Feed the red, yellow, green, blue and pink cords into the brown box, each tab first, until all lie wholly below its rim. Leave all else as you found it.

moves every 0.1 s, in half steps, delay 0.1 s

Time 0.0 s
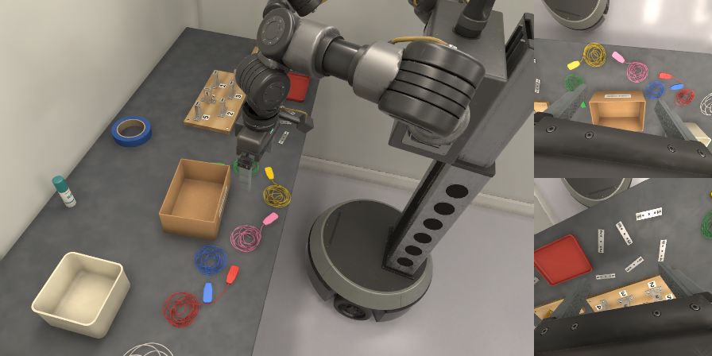C550 R516666483500600500462500407110e571577516 L504647377500600500462500407110e556568343

hold
R500496500 L500496500
R500488500e500488500 L500488500e500488500
R501476501e500476500 L501476501e500476500
R501464501e499464501 L501464501e499464499
R501456501e500456500 L501454501e500456500
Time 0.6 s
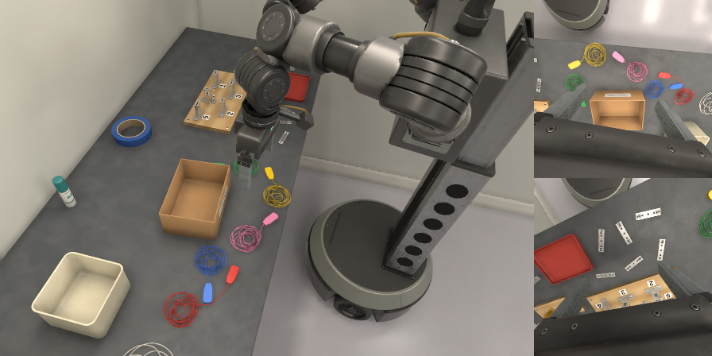C550 R516663483500600500462500407110e571573516 L504643377500600500462500407110e556564343

R500446500e501450499 L500446500e503450503
R500444500e504448498 L500444500e504448504
R501448499e503452500 L500448500e501452501
R500454500e500454500 L500452500e500454500
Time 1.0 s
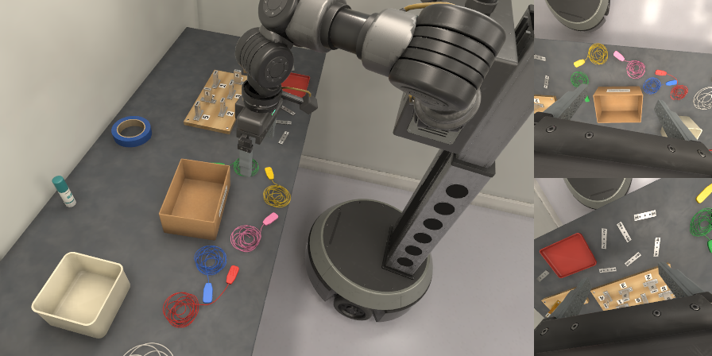C550 R516652483500600500462500407110e571563516 L504633377500600500462500407110e557554344

R500454500e500454500 L500454500e500454500
R500456500e500456500 L500456500e500456500
R501456501e500456500 L501458501e500456500
R501456501e500456500 L501456501e500456500
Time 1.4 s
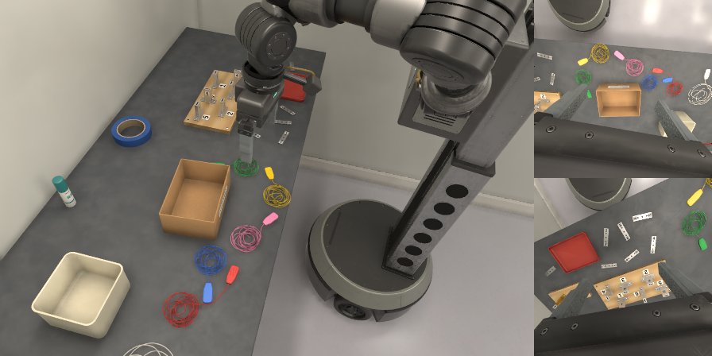C550 R516644483500600500462500407110e571556516 L504625377500600500462500407110e557547344

R501454501e500454500 L500454500e500456500
R500454500e500456500 L500454500e500456500
R500456500e500456500 L500456500e500456500
R500458500e500456500 L500456500e500456500
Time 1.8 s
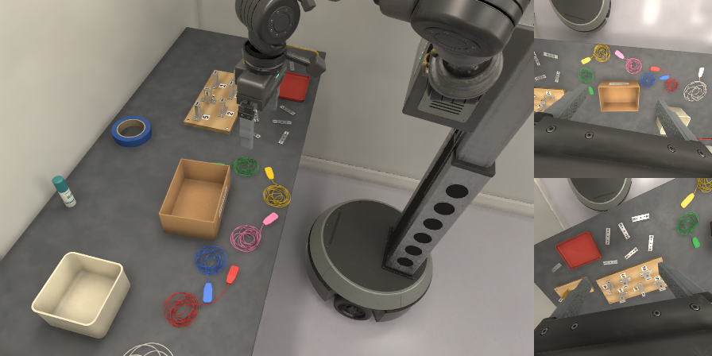C550 R516634483500600500462500407110e571545516 L504615377500600500462500407110e557536344

R500456500e500456500 L500456500e500456500
R500456500e500458500 L501458501e500456500
R500458500e499458501 L501458501e500458500
R501458501e500458500 L501456501e500458500
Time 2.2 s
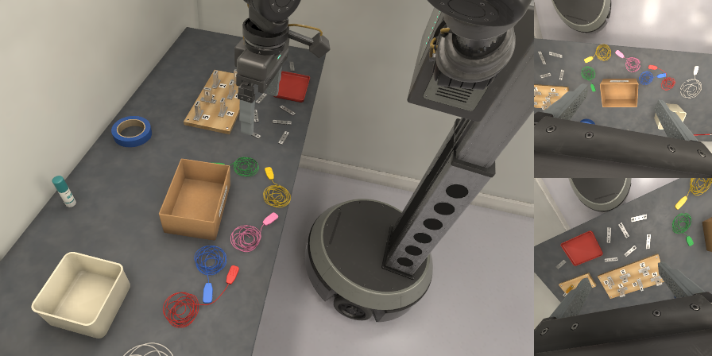C550 R516625483500600500462500407110e571536516 L504606377500600500462500407110e557527344

R501460501e499458501 L500460500e499460499
R500470500e496464502 L500470500e496464496
R500484500e496478502 L500484500e496478496
L500494500
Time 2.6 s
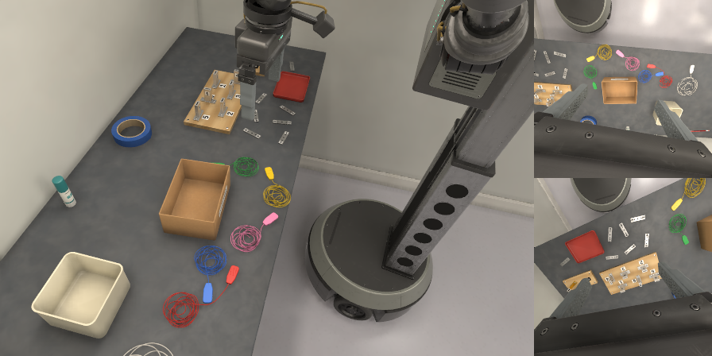C550 R516618483500600500462500407110e571530516 L505599377500600500462500407110e557521343

hold
hold
hold
hold
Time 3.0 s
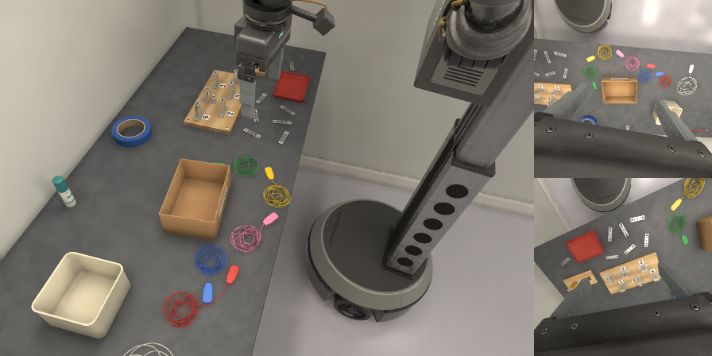C550 R516618483500600500462500407110e571529516 L504599377500600500462500407110e556520343

hold
L501500496
L502502489
L503506479501502501500
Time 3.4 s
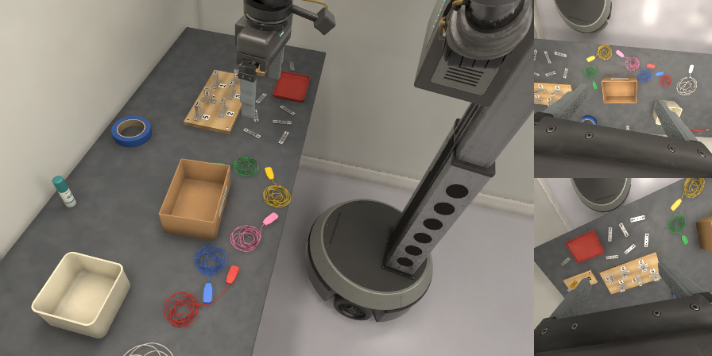C550 R516618483500600500462500407110e571529516 L505599377500600500462500407110e556520343

L504508469502502504500e517508478
L506512460502502504500e524510473
L509518451502504504500e528516469
L513524447503506503500e531524463
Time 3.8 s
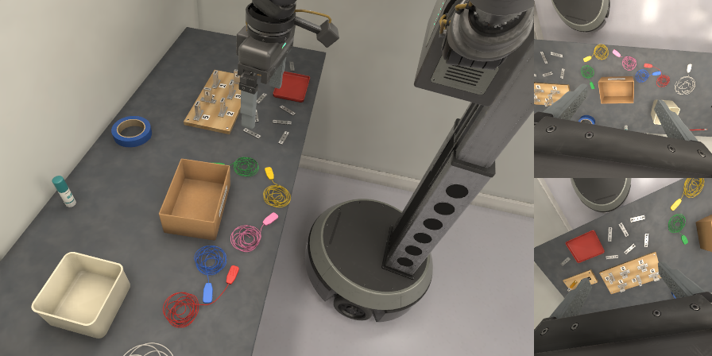C550 R516618483500600500462500407110e571529516 L505600371498600501461500408110e560522339

L514530443504508504500e532528459
L517538442504508504500e533536454
L521548444506510503500e533542454
L524558446506514503500e532550456
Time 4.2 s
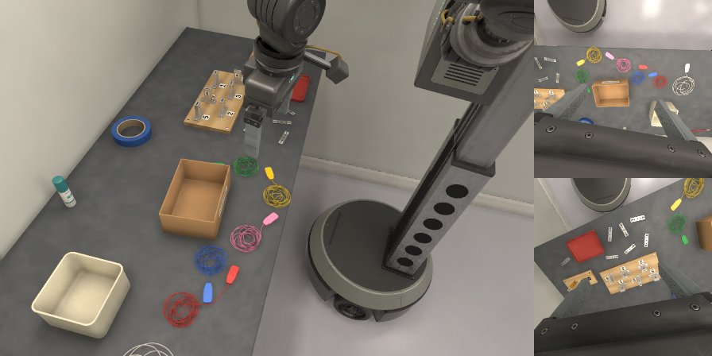C550 R516618483500600500462500407110e571529516 L508608358496600505456503410110e568530328

L526566451506516503500
L528576460507520501500
L530584473508524500500e521570459
L528592487508528500500e515574462
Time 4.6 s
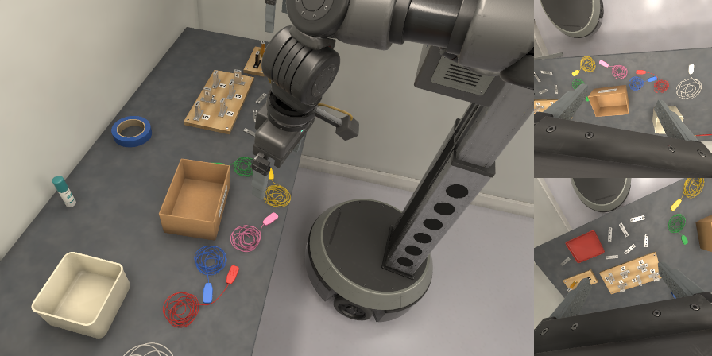C550 R516618483500600500462500407110e571529516 L513622349496599511445507417110e573543318

L525594499507532501500e507580468
L523598513507536501500e500584473
L521598527509540502500e489584482
L519596539509544502500e481584488
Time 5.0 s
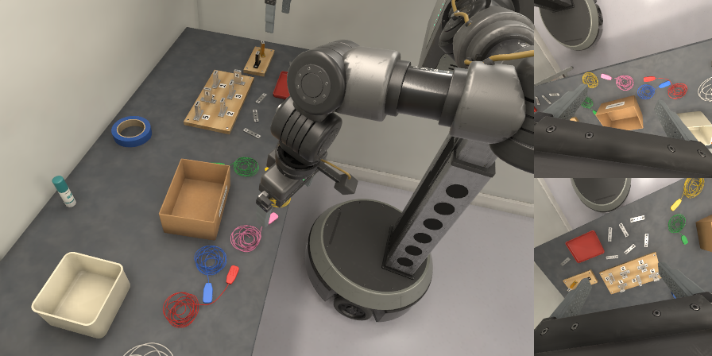C550 R516618483500600500462500407110e571529516 L518642349499598518427511433110e573560313

L515590549507546504500e474578496
L513586557506550505500e468574503
Re503502500 L510578560504552504500e459566509
L508570563503556506500e450556514
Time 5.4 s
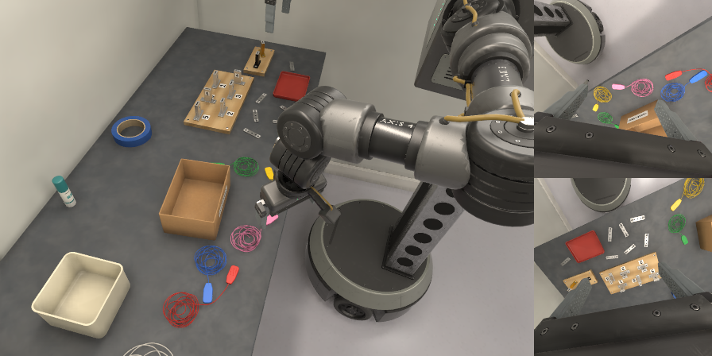C550 R516618483500600500462500407110e571529516 L521660359503597523409512461110e567575313

L503558565502556507500e447544520
L503550559500556508500e449540524
L500544554498556509500e449536524
L497536545495556512500e450528525
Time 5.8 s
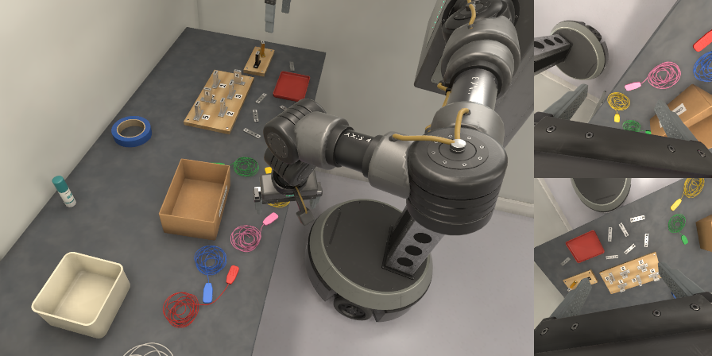C550 R516618483500600500462500407110e571529516 L522671370507597522400508495110e559581317

Re500502500 L493528537495554512500e448506531
L492520530493550510500e449494530
L489514525491550510500e448486531
L488510516488548511500e453486531
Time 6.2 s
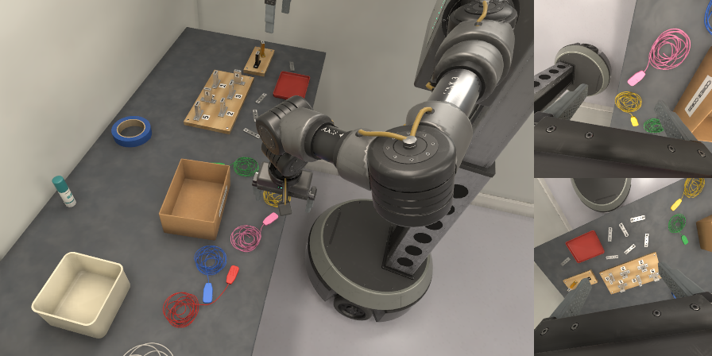C550 R516618483500600500462500407110e571529516 L521677379507599515407501536110e546584324

L489508509489540509500e463488526
L489504503489536509500e469486523
L489500501490530508500e474484520
L490498499492526506500e477484517
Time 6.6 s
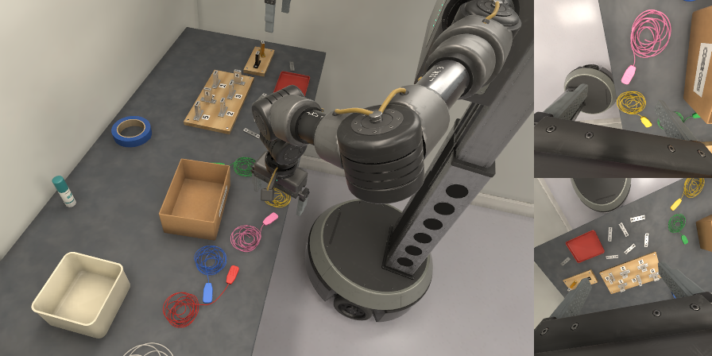C550 R516618483500600500462500407110e571529516 L518679381504600507419499558110e541582328

L489498498493522505500e479486514
L491498498493518505500e486490512
Re500500500 L494496497494512503500e490490508
L499498499496506502500
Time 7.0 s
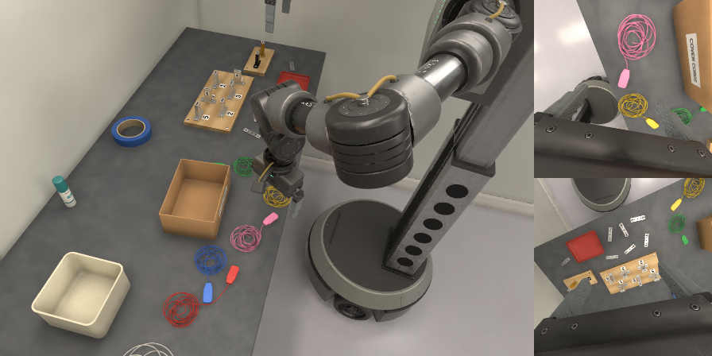C550 R516618483500600500462500407110e571528516 L516678380501600501430500572110e537578332

L499498499499502501500
hold
L500500500
hold
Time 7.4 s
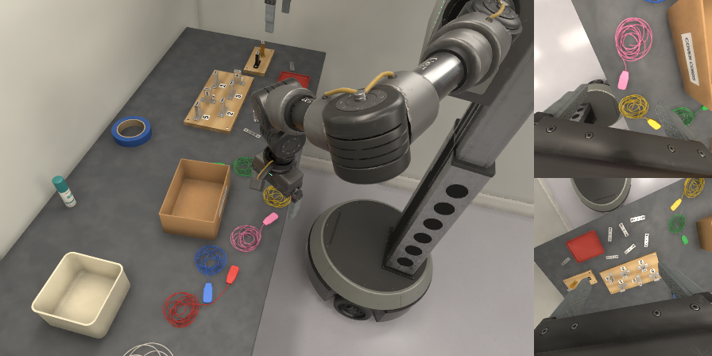C550 R516618483500600500462500407110e571529516 L516678380500600500432500573110e537578332

hold
L500500500500500500460
L500500500500500500460
L501500501500500500460
hold
L500498500500500500460
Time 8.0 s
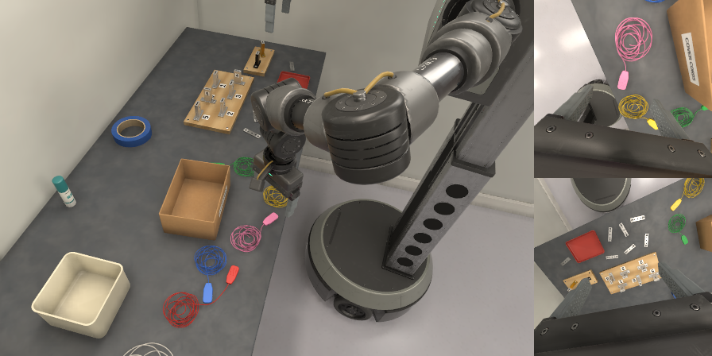C550 R516618483500600500462500407110e571529516 L516678380500600500432500573080e537578332

L500498500500500500464
hold
hold
hold
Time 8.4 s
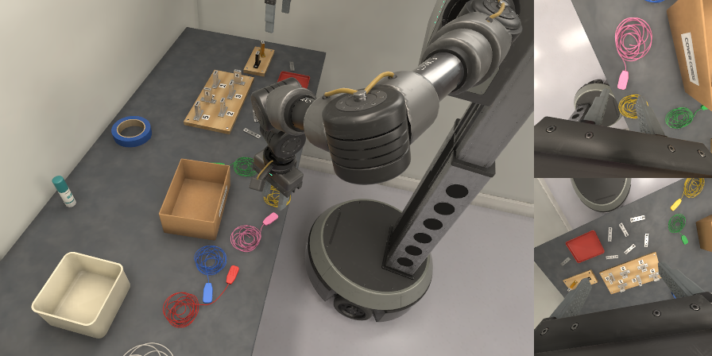C550 R516618483500600500462500407110e571529516 L516678380500600500432500573044e537578332

hold
L500506500
L500520500
Re500502500 L503542500e493526507
L501562501e492540509
L500572500500498500500e489542512
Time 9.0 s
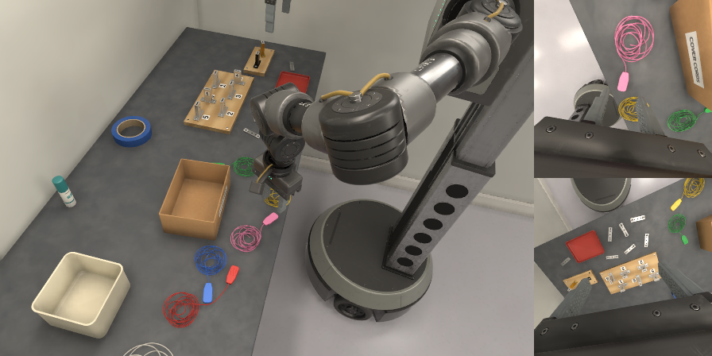C550 R516618483500600500462500407110e571529516 L516684380500600500432500573044e536583333

L500566500e489534512
L500554500
L501544501
L501530501
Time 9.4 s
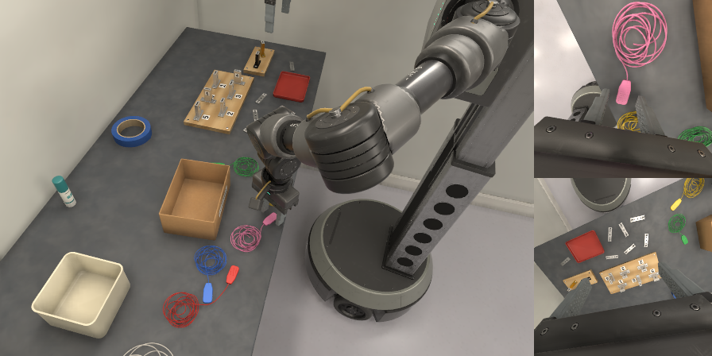C550 R516618483500600500462500407110e571529516 L516697380500600500431500572044e533589336

L503516500
hold
hold
hold
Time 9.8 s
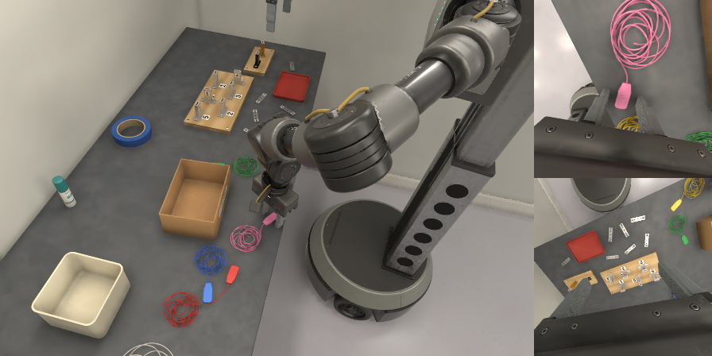C550 R516618483500600500462500407110e571529516 L516698380499600500431500572044e533589336

L503508500501500499460
L503500500500500500460
L503498500500500500460
hold
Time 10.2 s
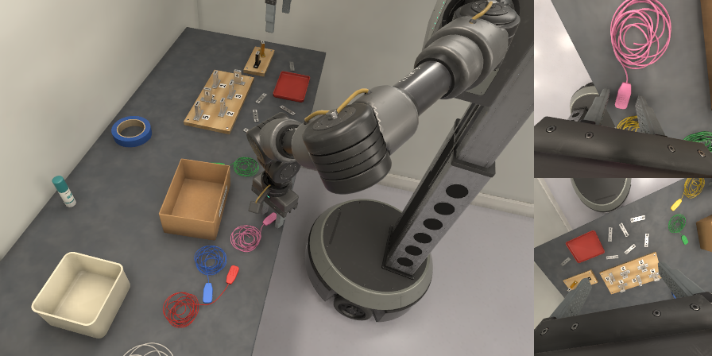C550 R516618483500600500462500407110e571529516 L516698380500600500431500572044e534589336

hold
hold
L500498500500500500469
hold
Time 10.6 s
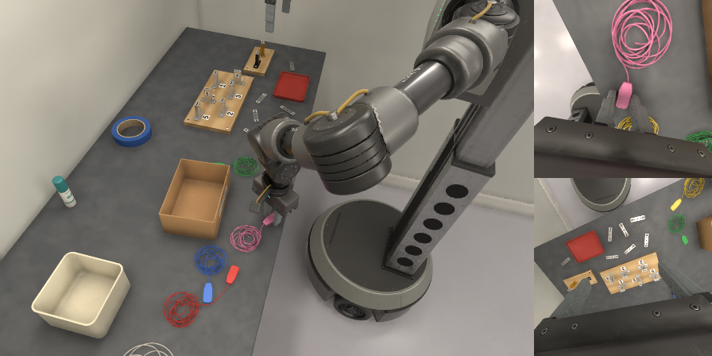C550 R516618483500600500462500407110e571529516 L516697380500600500431500572019e534589336

hold
L499482501
L494462503
L480436504500502500500
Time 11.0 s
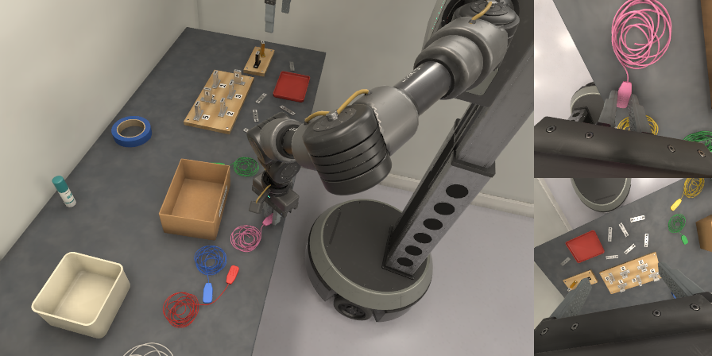C550 R516618483500600500462500407110e571529516 L516695380500600500431500572019e534587335

L462420506500506500500
L447410508499508499500
L434408511499510499500
L419418513499510499500e472460528
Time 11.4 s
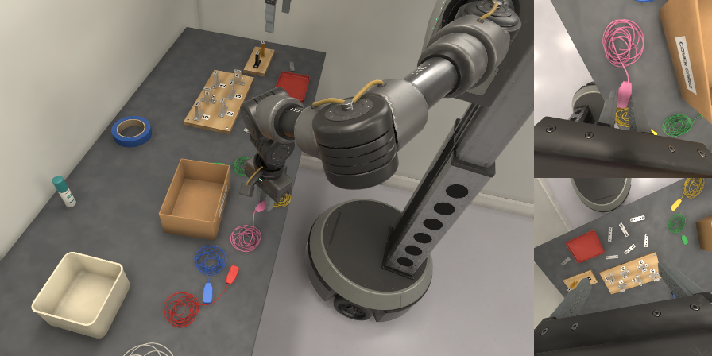C550 R516618483500600500462500407110e571529516 L509682381500600500433499575019e535582334

L407436513500512500500e464462540
L393460517500512500500
L388480517500510500500
L388494517499508501500
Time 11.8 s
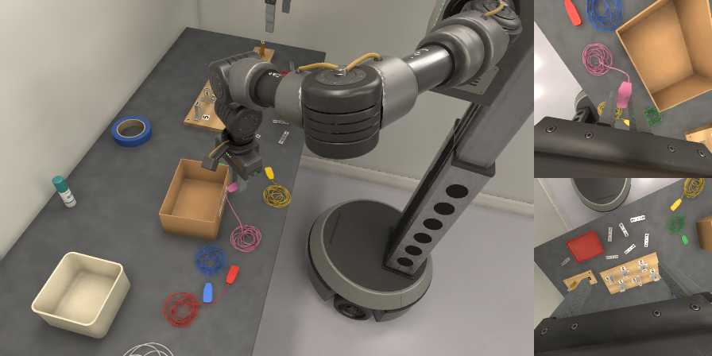C550 R516618483500600500462500407110e571529516 L489668384501600500440500580019e525575346

L396498517499508501500
L419500513499506501500
L447500508499504501500
L473500503
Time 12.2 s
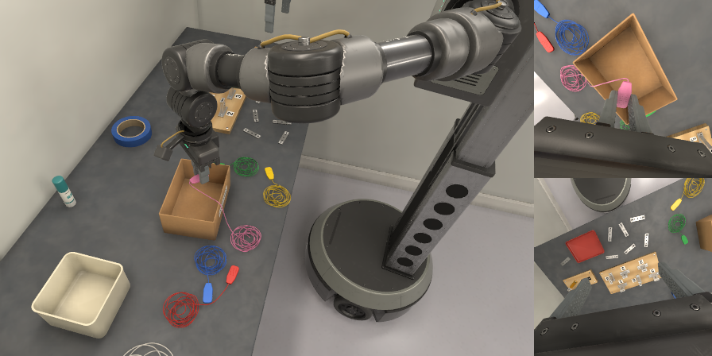C550 R516618483500600500462500407110e571529516 L471667387501600500444500583019e518575357

L492500500500502503500
hold
hold
hold
